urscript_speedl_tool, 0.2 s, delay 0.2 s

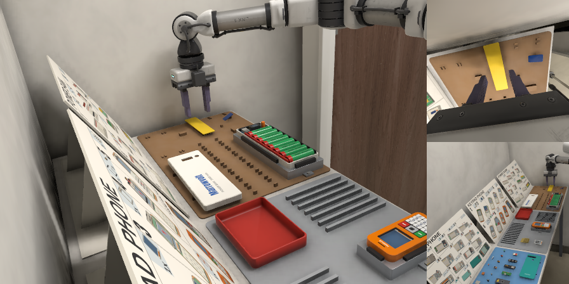R -79 348 957, 0 100 -1, 89 0 46, 48. Base. Camera 405, -4 43 90, 99 10 0

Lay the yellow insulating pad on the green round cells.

speedl(in_tool([0.000, 0.000, 0.000, 0.02, 0.01, -0.01]), a=5)
rq_move(144)
set_base([0.000, 0.000, 0.00])
